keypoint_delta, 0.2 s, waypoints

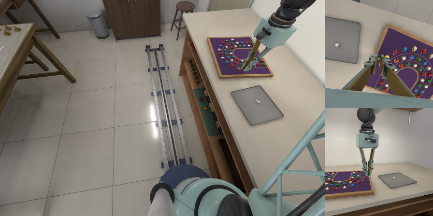R 499 546 571, 0 100 -2, -28 2 96, 11. Base. Camera 625, 0 88 47, 100 0 0

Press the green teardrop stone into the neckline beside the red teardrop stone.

R495510527493501515507499497 B500500500
